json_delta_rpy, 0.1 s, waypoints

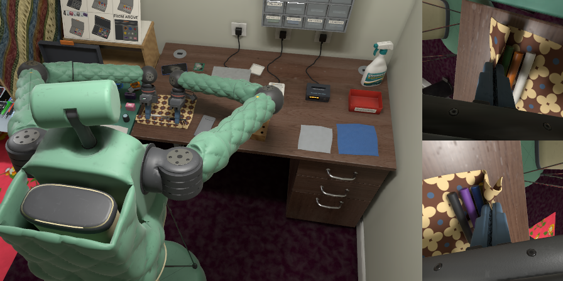R 646 -36 200, -52 0 -85, -85 0 52, 2. L 653 115 200, -52 1 -85, 85 1 -52, 2. Base. Camera -483 -491 1673, 57 15 -81, 19 -98 -5

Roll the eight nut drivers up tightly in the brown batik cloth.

{"right": {"position": {"x": 3.4, "y": -1.0, "z": -0.5}, "rotation": {"roll": 0.1, "pitch": 2.1, "yaw": 0.0}, "grip": 0.00}, "left": {"position": {"x": 3.3, "y": 0.2, "z": 0.0}, "rotation": {"roll": -0.3, "pitch": 1.8, "yaw": 0.0}, "grip": 0.04}, "base": {"forward": -0.1, "left": 0.1, "turn_left": 0.0}}
